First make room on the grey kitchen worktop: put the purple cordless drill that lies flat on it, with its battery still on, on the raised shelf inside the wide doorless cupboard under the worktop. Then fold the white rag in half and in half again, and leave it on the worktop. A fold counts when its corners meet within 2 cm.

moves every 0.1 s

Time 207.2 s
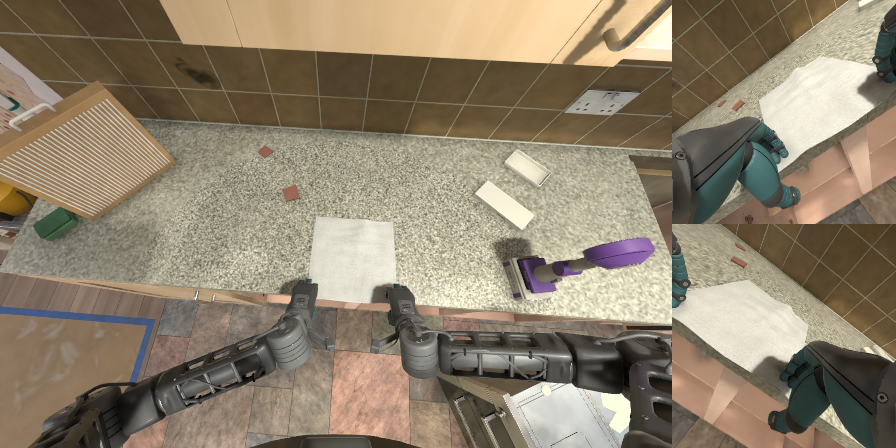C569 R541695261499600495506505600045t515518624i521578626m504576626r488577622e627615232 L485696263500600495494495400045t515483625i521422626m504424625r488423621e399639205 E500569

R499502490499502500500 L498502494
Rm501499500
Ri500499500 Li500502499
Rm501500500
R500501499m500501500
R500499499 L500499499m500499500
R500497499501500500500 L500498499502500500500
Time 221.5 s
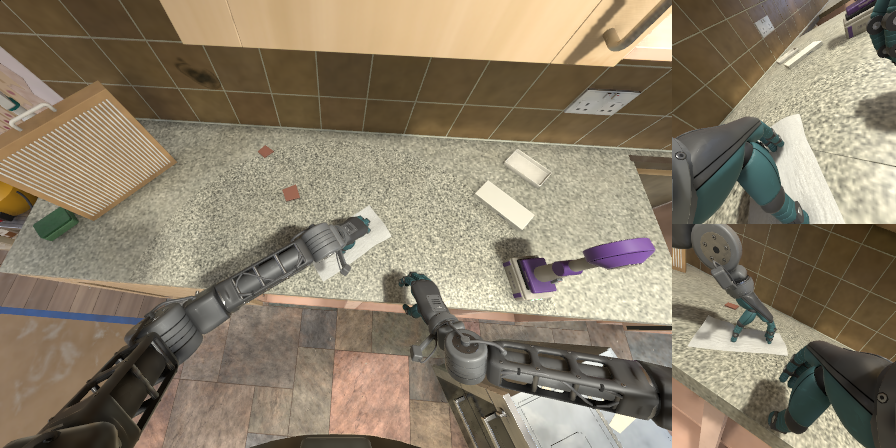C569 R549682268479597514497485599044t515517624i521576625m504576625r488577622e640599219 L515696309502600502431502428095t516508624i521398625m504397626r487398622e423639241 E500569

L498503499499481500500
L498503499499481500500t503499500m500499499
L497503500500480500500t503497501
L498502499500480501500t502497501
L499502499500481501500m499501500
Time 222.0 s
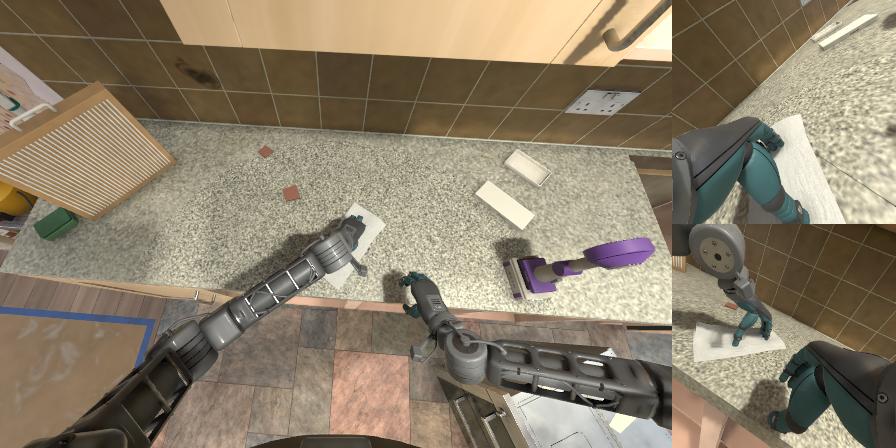C569 R549682268479597514496485599044t515517624i521576625m504576625r488577622e640598219 L515696309501600501459501409094t517506624i521398625m504397625r487398622e430644233 E500569

L499502500501481500500
L498502500501480500500t501498500
L498502499500480500500
L499502499500481500500
L498502500501481500500m499501501
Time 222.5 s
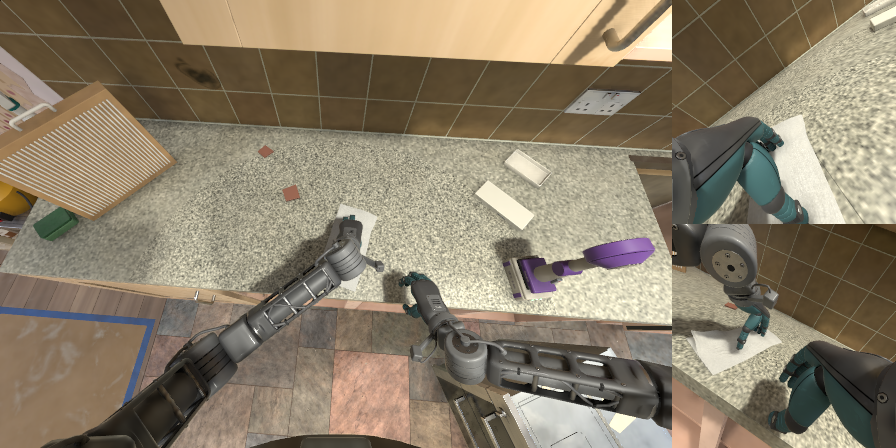C569 R549682268480597514496485599044t515517624i521576625m504576625r488577622e640598219 L514697309500600501492501400092t516505624i521398625m504397625r487398622e439647227 E500569

L498501500501480500500t501499501
L498501500500480500500e517501497
L499502500500481500500
L498502500501483500500t501499500
L499502499500485500500m500501500e509497505
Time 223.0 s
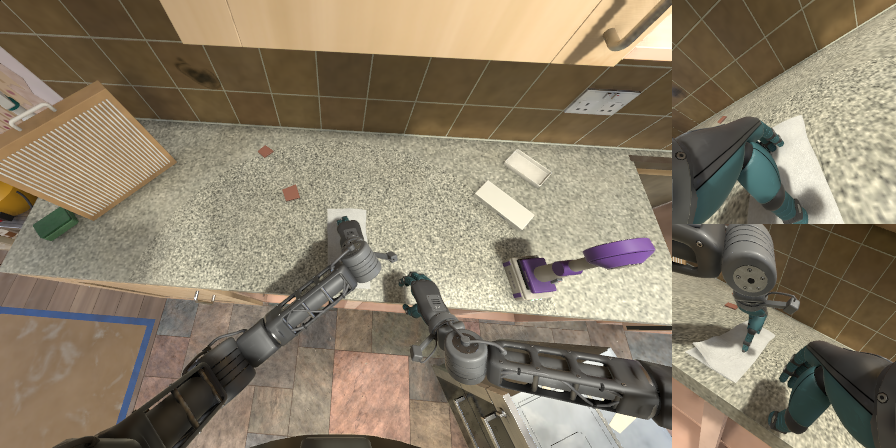C569 R549682268480597514496485599044t515517624i521576625m504576625r488577622e640598219 L514696308500600502525502403092t515505624i521398625m503398625r487398622e448647225 E500569

L499502499500489500500e503496510
L498502501
hold
hold
L498502493500502500500
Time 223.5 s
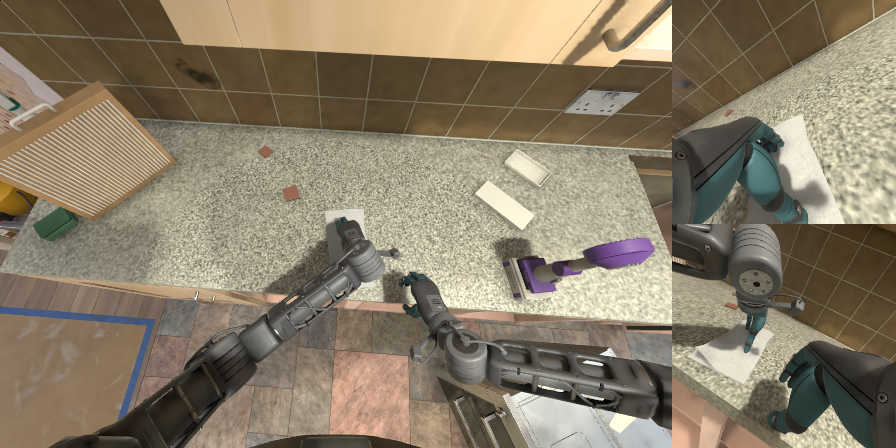C569 R549682268479597514496485599044t515517624i521576625m504576625r488577622e640599219 L514697308500600502531501405091t515505624i521398625m504398625r487398622e449647228 E500569

L497502487500505500500
L497502483500507500500m501501500
L498502482500508500500m501501501
L498502482500508500500
L498502482500508500500
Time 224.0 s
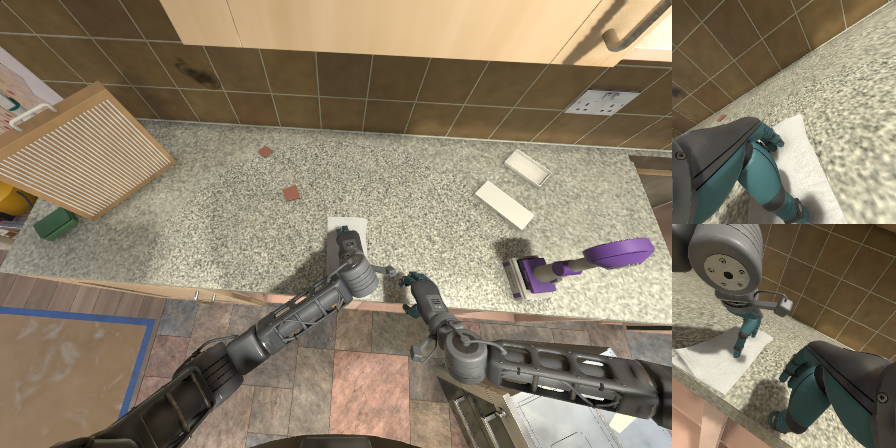C569 R549682268479597514496485599044t515517624i521576625m504576625r488577622e640598219 L513697301500600501518501402091t517503625i521398625m504397626r487398622e442648223 E500569

L497502483500507500500t499500500m500502500
L497502485500506500500m500503500
L499499490500504500500
L499494496t498501500
L499486499
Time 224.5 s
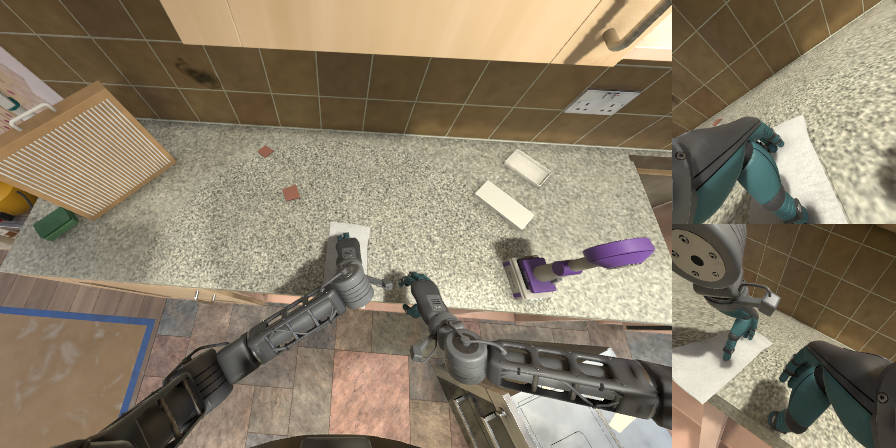C569 R549682268479597514496485599044t515517624i521576625m504576625r488577622e640598219 L513695295500600501509501400090t515504625i521398625m505400626r487398622e438649220 E500569

L499480501t499503500m499499500e498499505
L500486501t500504500
hold
hold
hold
hold
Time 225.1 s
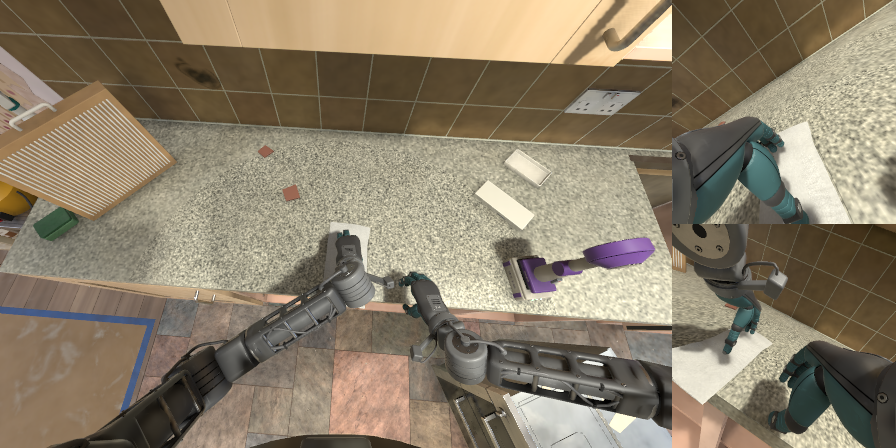C569 R549682268479597514496485599044t515517624i521576625m504576625r488577622e640598219 L513690295500600501509501400095t515508624i521398625m504399626r487398622e437649221 E500569

hold
R489500496502501502500 L492497487504502496500t500488500i500513500m500511500r500511500
R477501492504502504500 L484495473507503492500
R465504487506502506500 L477497460509505490500t500490500i501511500m500511500r500510499
R462506487509502507500 L477496458511506488500t500491500i501511500m500512500r500511499
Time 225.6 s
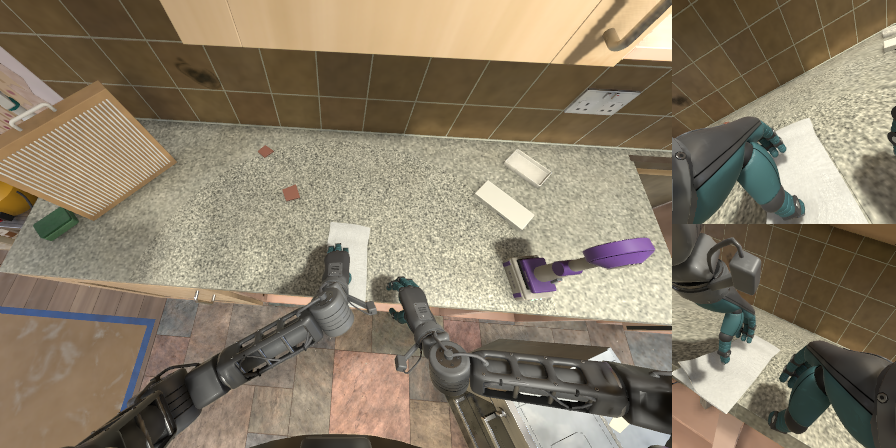C569 R538683264474594521500478598044t515517624i521576625m504576625r488577622e636606220 L506688283512598513504512401070t515496625i521412625m504411626r487410622e424649211 E500569

R459511486510502507500 L476499456512507487500t500489500i500512500m500512500r500511500e441483462
R459516487512502506500e469543501 L477503458513507487500t500489500i500510500m500511500r500511500e444477466
R465521491514502505500e467540500 L479506462513508488500t500492500r500505500
R472524494515501503500 L482510466513507489500t500499500i500502500m500502500r500504500
R484521498515500501500 L488516475515506491500t500495499i500505499m500503499
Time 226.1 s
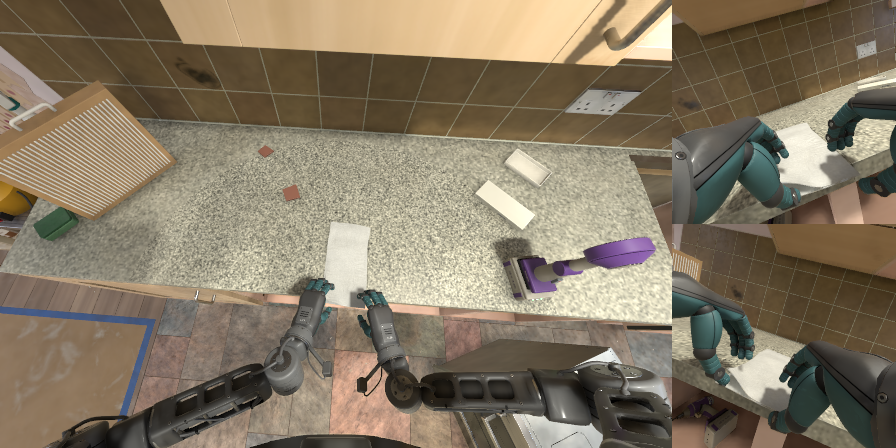C569 R520692260466583544506455589044t515517624i521576625m504576625r488577622e620628220 L496690264535588533496536407046t515484625i521424625m504423626r487422621e398637192 E500569

R494515502515500500500 L494520484517505494500t500500499i500501500m500501500
R500510505516500499500 L499518494518503496500t500495499i500503499m500502499
R500506505515500499500 L501512501518501497500t500501500i500497500m500499500
R501504506513500499500 L502507506518500498500
R501503507511500499500 L502504509516500499500
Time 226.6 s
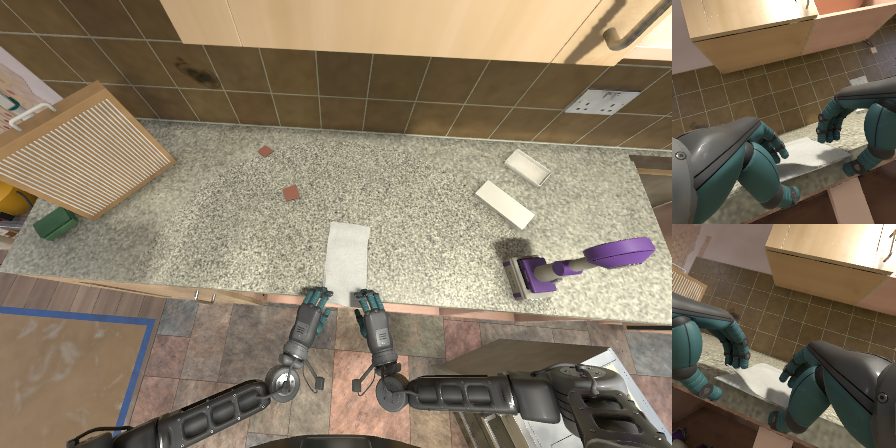C569 R519696263467569565505433574044t515517624i521576625m504576625r488577622e613634218 L496697263541571558495565424043t515482624i521424625m504424625r487423622e399637188 E500569

R501502509508500499500 L501502511511500499500
R501501510505500500500 L501500511507500499500
R501500507502500500500 L501500507
R500500502 L500500503501500500500
hold
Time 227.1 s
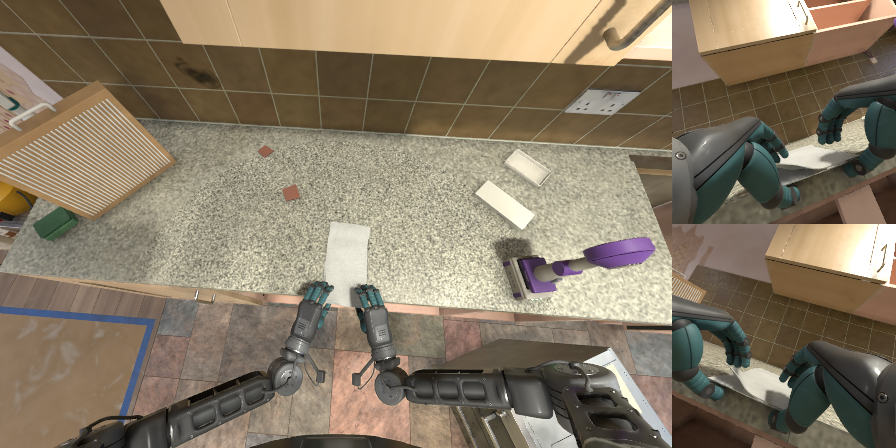C569 R519696266467565569505428569044t515517624i521576625m504576625r488577622e611635219 L496697267542565564495572430044t515483624i521423625m504424625r487423622e402639192 E500569

hold
R500498500t500505500i500496500m500495500r500495500 L500498499t500495500i500504500m500505500r500505500
R500496499 L500497499
R500496499t500505500i500496500m500495500r500495500 L500497499i500504500m500505500r500505500
R500497499t500504500i500496500m500495500r500494500 L500496500t500496500i500504500m500505500r500505500
R500497499t500503500i500496500m500495500r500495500 L500496499m500505500r500505500
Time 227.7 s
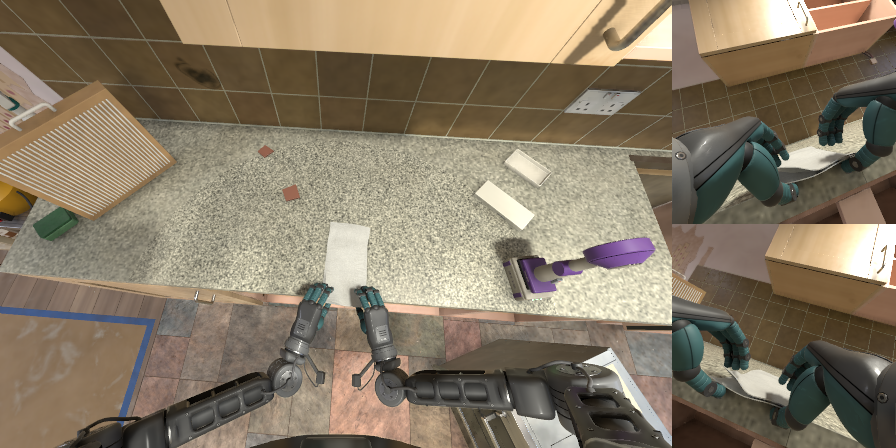C569 R519695266467565569505428569034t515522624i521572625m504571625r488571622e612635219 L496696267542565564495571430035t515478624i521428625m504429625r487429622e401639191 E500569

R500497500t500503500i500496500m500495500r500494500e501498504 L500497499t500497500i500504500m500505500r500505500
R500498500t500503500i500496500m500495500r500494500 Lt500496500i500504500m500505500r500505500
R500498500t500504500i500496500m500495500r500494500 L499499500m500505500r500505500
Rt500504500i500496500m500495500r500494500 L499499500t500496500i500504500m500505500r500505500
Rt500504500i500496500m500495500r500494500 L500499500t500496500i500504500m500505500r500505500
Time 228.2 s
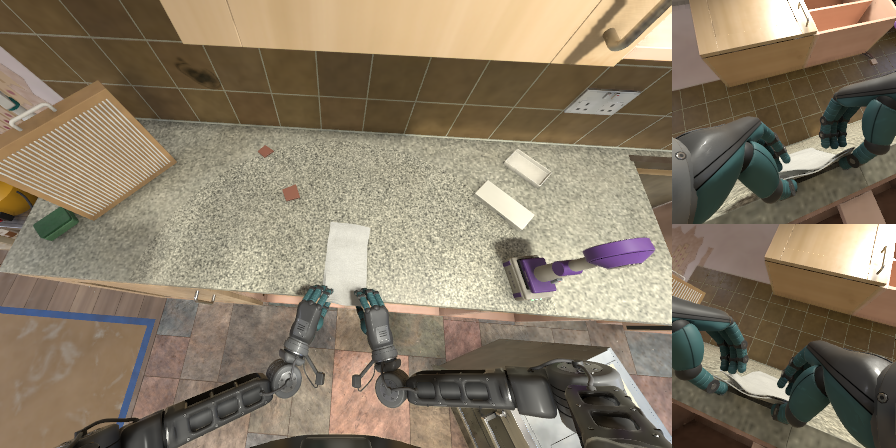C569 R519694266467565569505428569021t515528624i521565625m504562625r488561622e612635220 L496695266542565564495571430022t515473624i521434625m504438625r487438622e400639191 E500569

Rt500504500i500496500m500495500r500494500 Lt500496500m500505500r500505500
Rt500504500i500496500m500495500r500494500 Lt499496500i500504500m500505500r500505500
R500500501t500504500i500496500m500495500r500494500 Lt499496500i500504500m500505500r500505500
Rt500504500i500496500m500495500r500494500 Lt500496500i500504500m500505500r500505500
Rt499504500i500496500m500495500r500494499 L500500501t500495500i500504500m500505500r500505500
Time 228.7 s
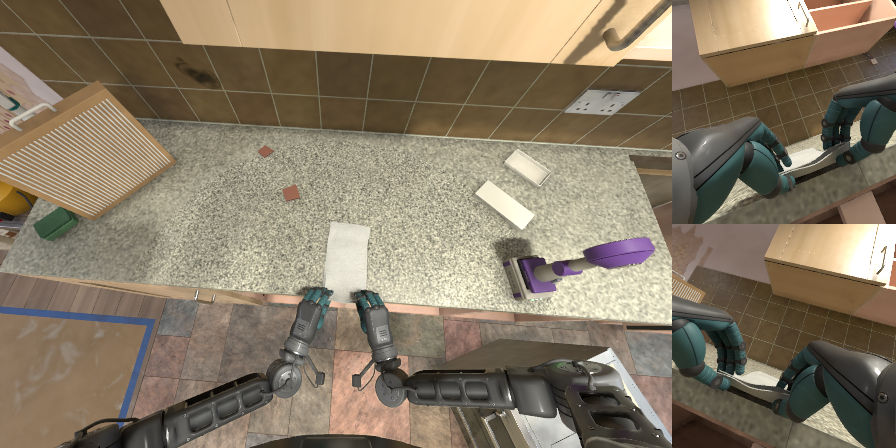C569 R519694266467565569505428569008t516533624i521559625m504554625r488552622e612635220 L496694266542565564495571430009t515467624i521440625m504446625r487445622e400639191 E500569

Rt499505500i500496500m500495500r500495499 Lt500495500i500504500m500505500r500505500
Rt500505500i500495500m500495500 Lt500495500i500504500m500506500r500505500
Rt500505500i500495500m500495500 Lt500495500i500504500r500505500
Rt500506500i500495500 Lt500494500i500504500
Rt500505499i500494499 Lt500492499i500505500m501503498
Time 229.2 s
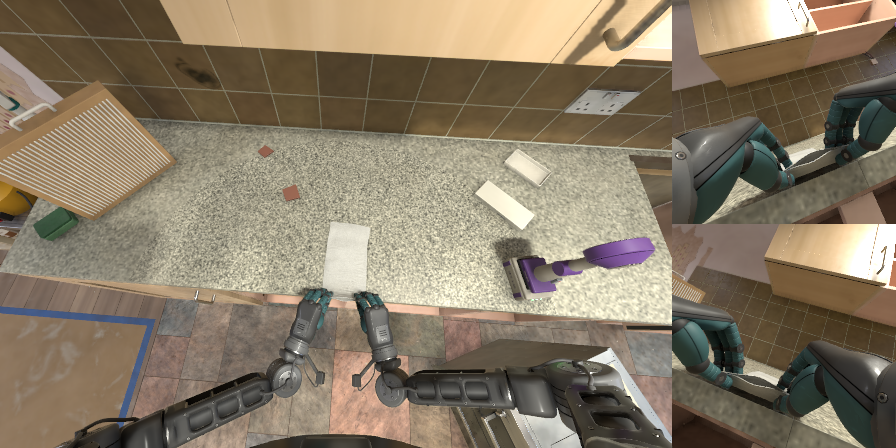C569 R519694266467565569505428569001t515536626i521554626m503550627r488547621e612635220 L496694267542565564495572430001t515464626i521445625m503449627r487453622e400639191 E500569

Rt500504498i500493498 Lt500495499i500505500m501503498
R500491503498500500500t501510497i499495498m501495497 L501491504498500500500i500507499
R501478509495500500500t501516496i499494498m501494497 L501479511496500500500t500493498i500504499
R502471515491500501500t502521494i499492497m501493497 L501471517492499501500t501487496i499505498m500505498
R503471518487500501500 L502470519487499501500t501482494i499508497m500506497
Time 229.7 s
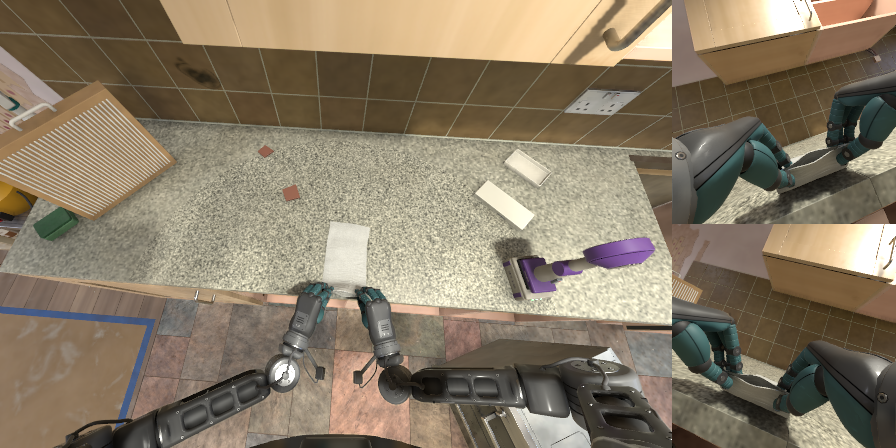C569 R520686269467570564505434575000t515536626i522552626m504550627r488547621e617631221 L497687271541569559495567426001t515464626i522448626m504449627r487453622e399637190 E500569

R503474520485500501500m501492496 L503472521484500501500t502480493i499509496m501507496e496498505
R502477523484500501500 L502475523484500501500e496500517
R502481525484500502500 L502480526484500501500m501507497e497501528
R502484526484500502500 L503484526484501501500
R503488529485500501500e506484520 L504487528484501502500
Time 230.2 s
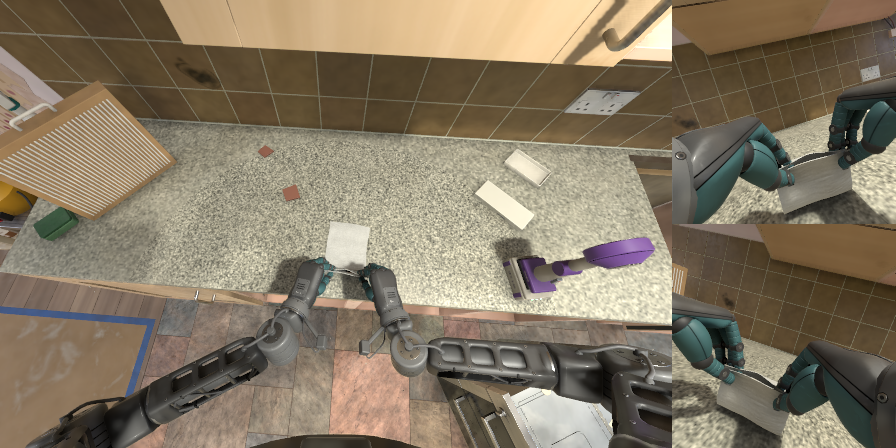C569 R521675281465584541506459591000t515536626i522552626m505551628r488547621e624621228 L498675283540584537495542409000t515463626i522448626m504449627r487453622e397637200 E500569

R503491530484500501500e504484523 L503491530484501502500
R504495531484500501500e502485522 L504495531483500501500
R503498531484500501500 L503499531483500501500
R503503531484500501500 L503503531484500502500
R503507530484500501500 L503506531484500502500
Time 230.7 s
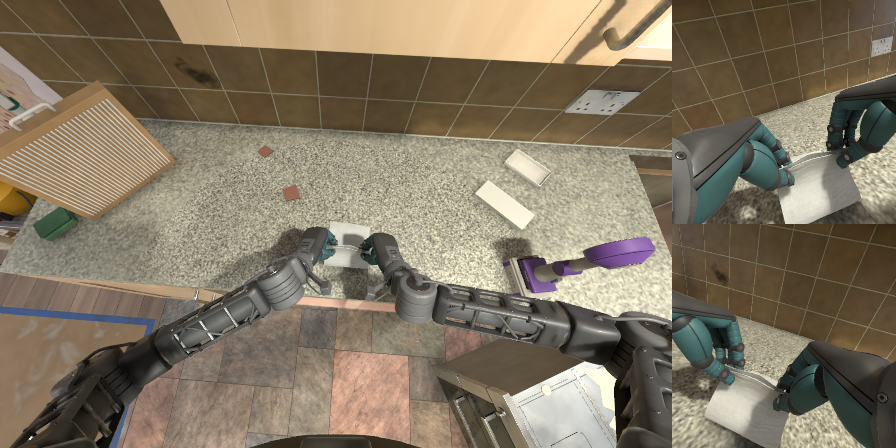C569 R522673295464592517506484598000t515536626i522552626m505551628r488547621e624614239 L499673297538592513494516401000t515463626i522447626m504449627r487453622e401637223 E500569

R504510529484500501500 L503510530483500501500
R503513528484500501500 L503513529483500501500
R503517526484500501500e489492523 L503516527484500501500
R503520524484500501500 L503519525484501502500
R503522521484500501500 L502523522485500502500
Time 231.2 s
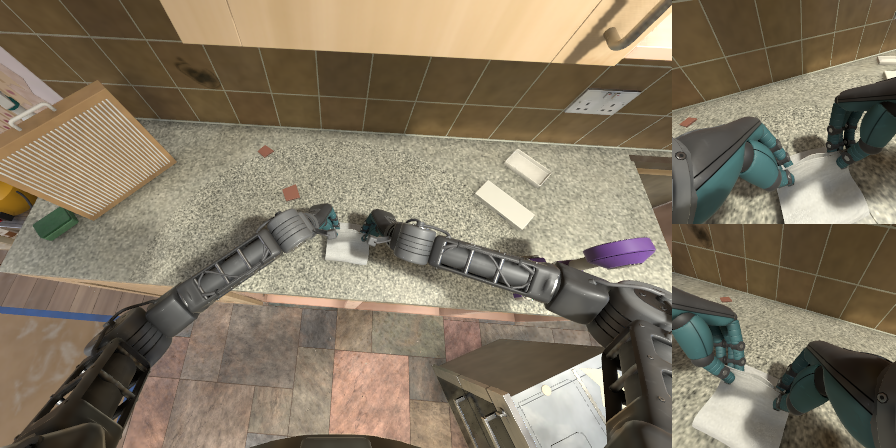C569 R523680309462592490506514599000t515536626i522552626m505551628r488547621e619610251 L500680312536592484494485401000t515463626i522447626m504449627r487453622e411635240 E500569

R502523518486500501500 L502524519487500501500
R502521514489500501500 L502523515490500501500
R501517511493501501500 L502518512493500501500e514496513
R501511507496501500500 L501511507e507496508
hold
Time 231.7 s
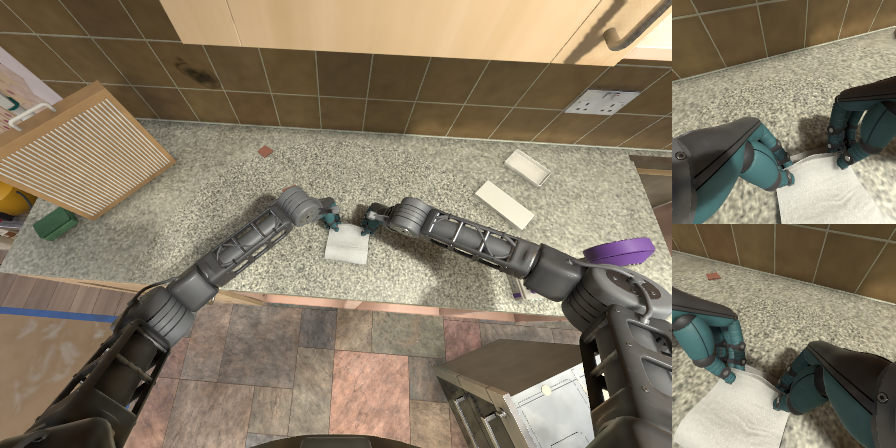C569 R524690317460587471506534594000t515536626i522552626m505551628r488547621e612611256 L501691320535587466494466406000t515462625i522447626m504449627r487453622e419633248 E500569

hold
L501501499
hold
Rt501512496i499498499m499499498r499506502 Lt501488497i499503499m500501498r499494501
Rt500492500i500517502m499514500r498522503 Lt500509500i500485501m500482501r498476503
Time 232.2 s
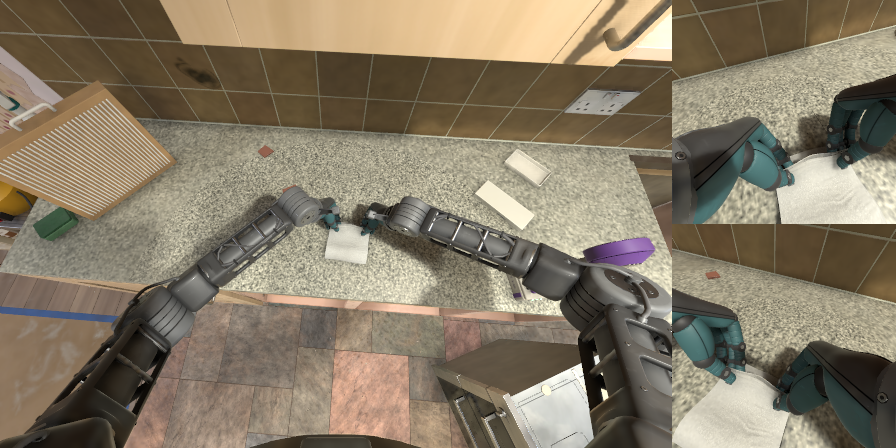C569 R524691317461587471506534594000t515537626i522552626m504551627r488548622e612611257 L501691320535587466494466406000t515462625i522447626m504448627r487452622e419633248 E500569

Rt500472499i500530500m499531499r499537501 Lt500529500i499468501m500467500r498462501
Rt500469500i499529500m500531500 Lt500530500i499467499m500466498r501469499
Rt500475499m501520499r502517498 Lt500525498i499479498r502484498
Ri499511498m501512498r501507499 Lt500512498i500491498r502488498
Rr501508499 Lt500506499r501490498
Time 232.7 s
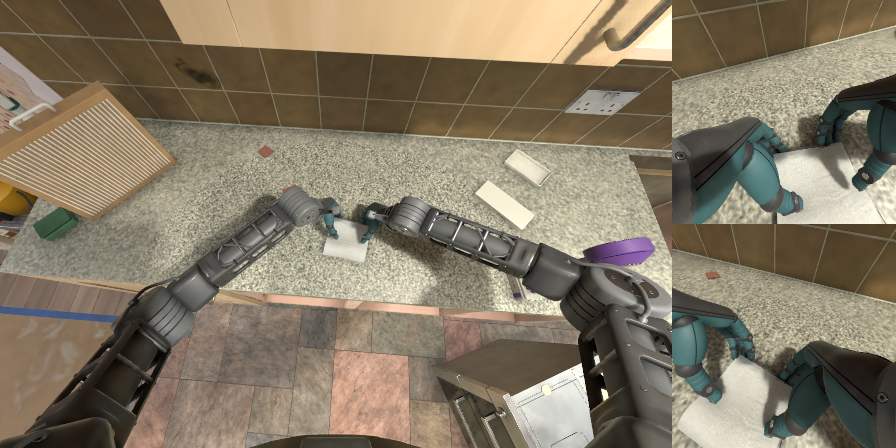C569 R524690317461587471506534594062t515507625i521584627m504584627r487583622e612611257 L502691320535587466494466406064t515492625i521413626m504412625r487417623e419633248 E500569

Rr500510499 Li500499500r501490498
Rr500510499
Rr500508499 Lm501500500r500495499
Rr499507499
R501501500501500500500 L499500500r499497500
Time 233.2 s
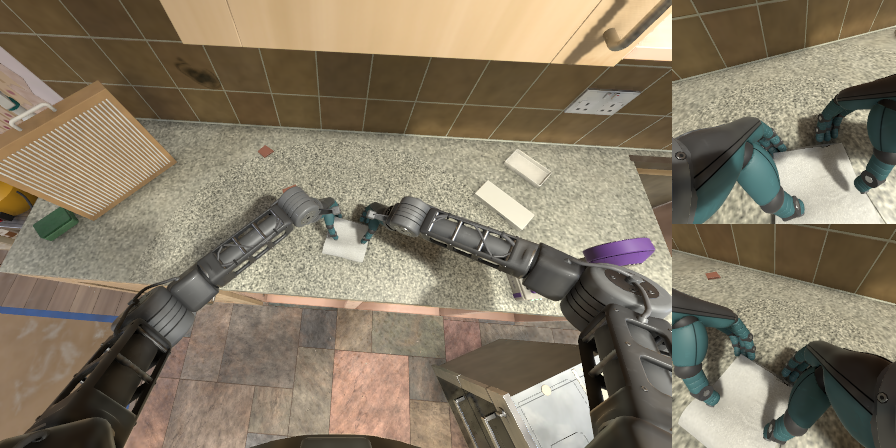C569 R524690317461587471506534594070t515504625i521589625m504589625r488590621e612611257 L501691320535588466494466406070t515496624i521411625m504411625r489408620e419633248 E500569

R501500499503500500500 L500499500502500499500
R500499499504500500500 L500498499504500499500r499499501
R500498499505500500500r499501500 L500497498506500499500m499500500
R499497499507499499500r500498501 L500497499507500499500r500503501
R500497499508500499500r500496501 L500498499508500499500r500504501
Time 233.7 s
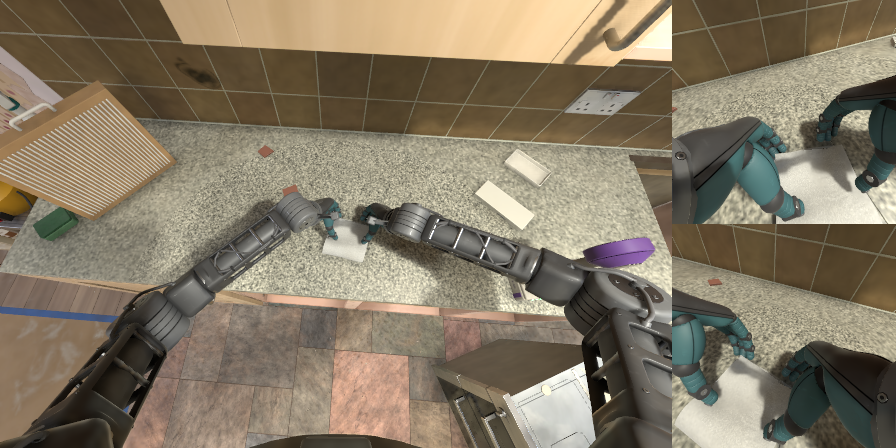C569 R524690317462590479506526596070t515504625i521589625m504589625r487594621e613612254 L501690320536590474494474404070t515496624i521411625m504411625r488407621e417634245 E500569

R499497498509500500500r500496501 L500497499509500499500
R500497499509500500500r500497500 L500496499509500499500
R500496500509500499500 L500496499509500500500
R500496500509500499500 L500496500508500500500
R500496500508500500500 L500496500507500499500
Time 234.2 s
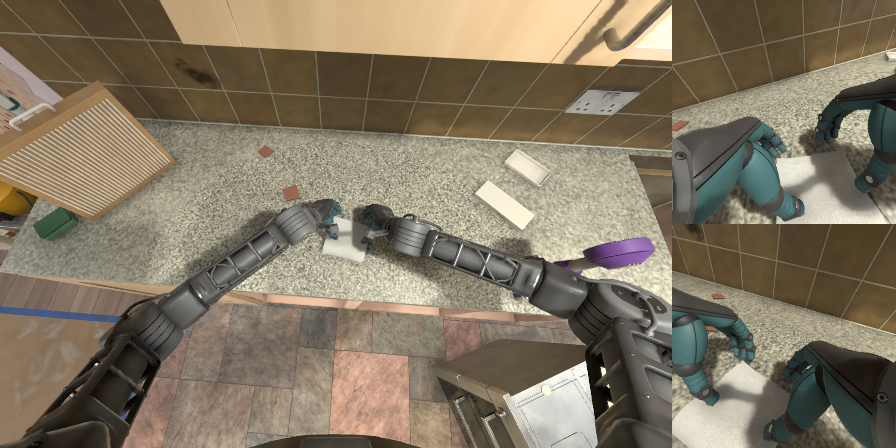C569 R524688318463593494507509599070t515504625i521589625m504589625r487590621e616614250 L501688320536593488493490401070t515496624i521411625m504411625r488410622e414636241 E500569

R502493498506500499500 L495490501509500499500
R505488498506500498500e508495496 L489480502511501501500
R510485495507500496500 L480477502513504503500
R515484491509500494500 L472477503515506506500
R518484486509500493500 L469483503516507508500
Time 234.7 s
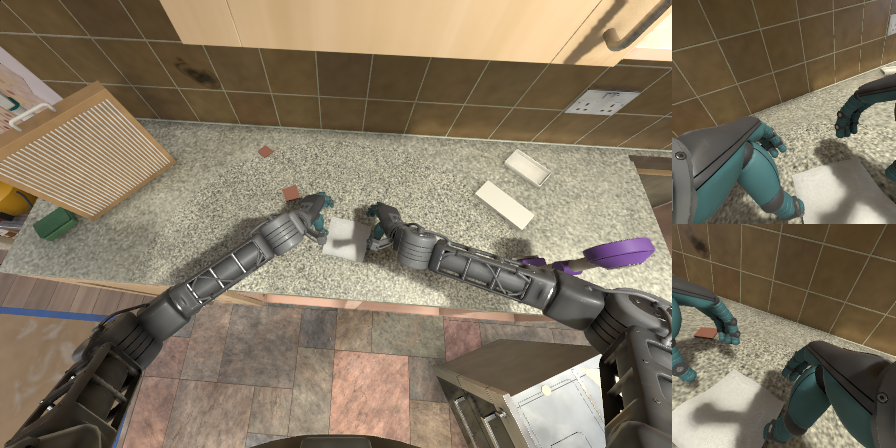C569 R529681316468595507506495600070t515504625i521589625m504589625r487590621e621612246 L493679322532595507488512401070t515496624i521411625m504411625r488410622e404634236 E500569

R519484485509501492500 L471490503516508508500
R520485485509501490500 L474497503516509507500
R519487483508501490500 L475501503516509505500
R518489483507502491500 L477505503516508504500e483493484
R518490484507502491500 L479507504517507504500e488497482
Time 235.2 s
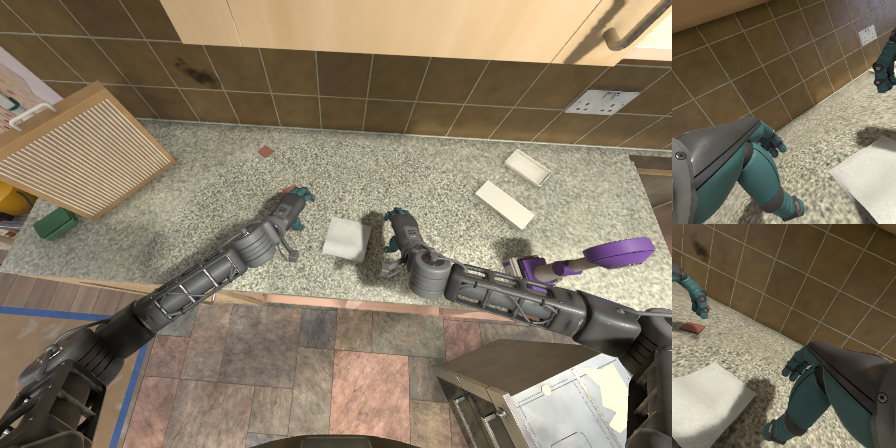C569 R540674308484596523506478597070t515504625i521589625m504589625r487590621e628609239 L478677324523592532470538412070t515496624i521411625m504411625r488410622e392629228 E500569

R515492487506502492500 L482507504515507503500e494503481
R512494489504501494500 L486507502512506501500e498506481
R506496494502501497500 L491504502508503500500e500505487
R503499498 L497502500e501502494
R500500500500500499500 Le501501499
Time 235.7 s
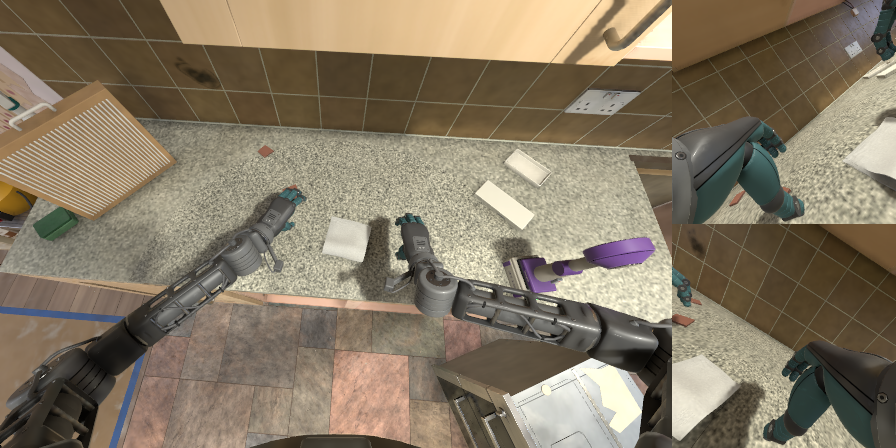C569 R546671303493595530506470595070t515504625i521589625m504589625r487590621e631608235 L472679326524585547462552424070t515496624i521411626m504411625r488410622e391630221 E500569

hold
R500501500500500500500
hold
R500500500
hold
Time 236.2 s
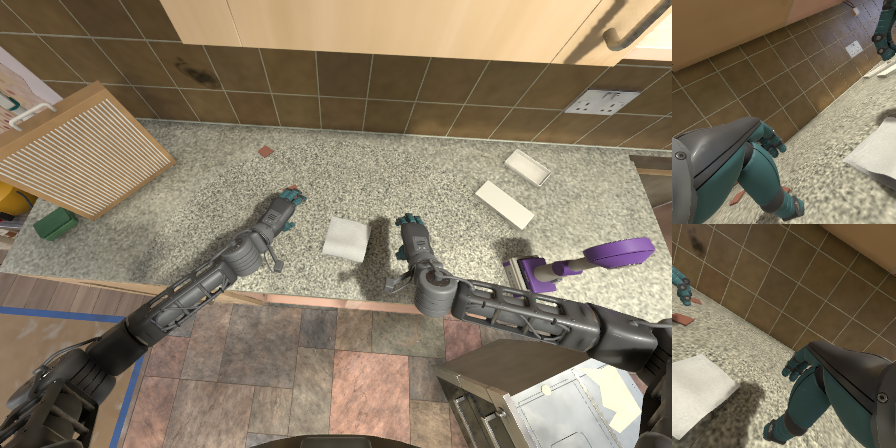C569 R546671303494595530506470595070t515504625i521589625m504589625r487590621e630608235 L472679326524585547462552424070t515496624i521411626m504411625r488410622e391631221 E500569

hold
hold
hold
hold
hold
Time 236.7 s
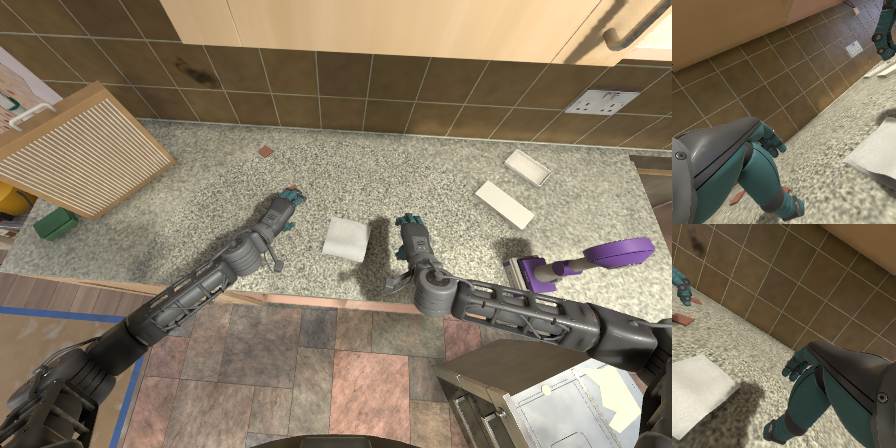C569 R546671303494595530506470595070t515504625i521589625m504589625r487590621e630608235 L472679326524585547462552424070t515496624i521411626m504411625r488410622e391631221 E500569

done
